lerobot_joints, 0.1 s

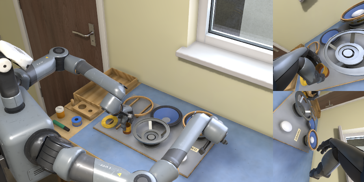R joints 45 70 -37 85 101 -45 -77, 718 -349 189, 62 -11 -78, 23 97 5, 67, tips 17 5 124, 27 88 125, 6 89 125, -13 40 66. L joints 79 42 -80 102 -130 92 -72, 520 33 92, 0 0 -100, -87 -49 0, 34, tips 17 -20 124, 26 -71 125, 6 -71 124, -13 -40 61. Torso joints 638. Base. Camera -146 -1007 1193, 46 66 -59, 80 -60 -4
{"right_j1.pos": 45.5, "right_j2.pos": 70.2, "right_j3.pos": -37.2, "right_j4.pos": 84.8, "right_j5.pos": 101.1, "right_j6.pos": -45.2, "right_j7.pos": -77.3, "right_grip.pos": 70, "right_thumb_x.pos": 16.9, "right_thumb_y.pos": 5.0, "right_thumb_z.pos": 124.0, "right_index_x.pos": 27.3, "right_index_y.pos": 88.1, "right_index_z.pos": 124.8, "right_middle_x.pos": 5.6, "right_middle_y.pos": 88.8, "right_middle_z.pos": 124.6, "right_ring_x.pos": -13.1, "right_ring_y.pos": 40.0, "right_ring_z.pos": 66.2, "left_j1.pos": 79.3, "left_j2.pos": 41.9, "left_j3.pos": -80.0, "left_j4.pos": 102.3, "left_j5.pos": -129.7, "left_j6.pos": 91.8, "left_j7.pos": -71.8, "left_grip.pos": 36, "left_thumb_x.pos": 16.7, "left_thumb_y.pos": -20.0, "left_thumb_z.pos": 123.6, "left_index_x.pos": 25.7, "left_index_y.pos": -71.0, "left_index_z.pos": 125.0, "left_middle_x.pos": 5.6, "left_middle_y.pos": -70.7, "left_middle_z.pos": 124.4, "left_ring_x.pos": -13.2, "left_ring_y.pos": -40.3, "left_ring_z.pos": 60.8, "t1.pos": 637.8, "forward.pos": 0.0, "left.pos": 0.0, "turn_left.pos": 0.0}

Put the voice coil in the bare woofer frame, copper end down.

{"right_j1.pos": 45.5, "right_j2.pos": 70.2, "right_j3.pos": -37.2, "right_j4.pos": 84.8, "right_j5.pos": 101.1, "right_j6.pos": -45.3, "right_j7.pos": -77.3, "right_grip.pos": 70, "right_thumb_x.pos": 17.1, "right_thumb_y.pos": 5.0, "right_thumb_z.pos": 124.1, "right_index_x.pos": 27.2, "right_index_y.pos": 88.1, "right_index_z.pos": 124.8, "right_middle_x.pos": 5.6, "right_middle_y.pos": 89.0, "right_middle_z.pos": 124.6, "right_ring_x.pos": -13.1, "right_ring_y.pos": 40.0, "right_ring_z.pos": 66.1, "left_j1.pos": 82.5, "left_j2.pos": 43.7, "left_j3.pos": -77.3, "left_j4.pos": 103.3, "left_j5.pos": -125.6, "left_j6.pos": 94.2, "left_j7.pos": -74.3, "left_grip.pos": 20, "left_thumb_x.pos": 17.8, "left_thumb_y.pos": -30.7, "left_thumb_z.pos": 121.8, "left_index_x.pos": 25.3, "left_index_y.pos": -65.0, "left_index_z.pos": 123.9, "left_middle_x.pos": 5.6, "left_middle_y.pos": -65.8, "left_middle_z.pos": 122.7, "left_ring_x.pos": -13.2, "left_ring_y.pos": -40.3, "left_ring_z.pos": 58.2, "t1.pos": 637.7, "forward.pos": -0.1, "left.pos": 0.0, "turn_left.pos": 0.0}
